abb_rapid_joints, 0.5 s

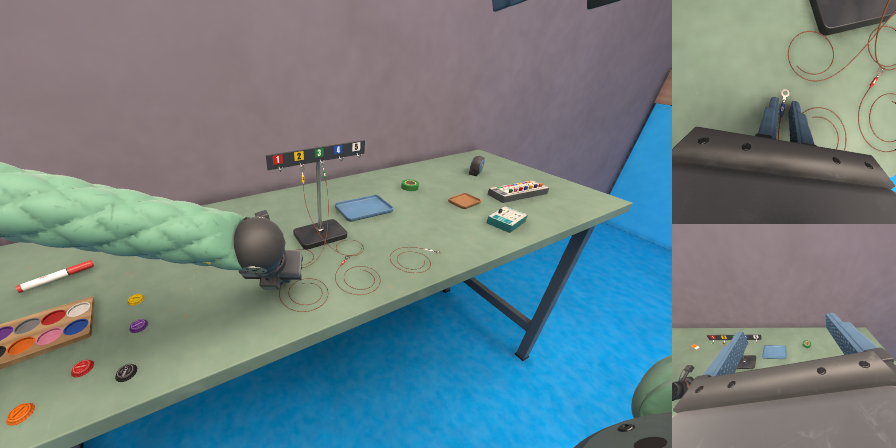R joints 31 76 34 133 -109 88 20, 496 -540 1376, 98 -6 -21, 0 -97 26, 110. L joints 108 15 -113 119 -122 59 89, 657 -176 868, 50 -28 -82, -48 -88 0, 16. Torso joints 538. Camera 140 -47 1320, 76 -39 -52, -46 -89 0
T_ROB_R: MoveAbsJ [30.9,76.4,34.1,132.7,-109.1,87.8,19.6], vmax, fine, tool0;
T_ROB_R: g_MoveTo 110.0;
T_ROB_L: MoveAbsJ [108.1,14.7,-112.7,118.8,-122.0,59.5,89.0], vmax, fine, tool0;
T_ROB_L: g_MoveTo 15.8;
Set_torso [537.8];

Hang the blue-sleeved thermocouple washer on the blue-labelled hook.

T_ROB_R: MoveAbsJ [30.9,76.5,34.0,132.7,-109.2,87.8,19.6], vmax, fine, tool0;
T_ROB_L: MoveAbsJ [107.7,14.6,-112.8,118.5,-122.2,59.4,88.9], vmax, fine, tool0;
T_ROB_L: g_MoveTo 0.0;
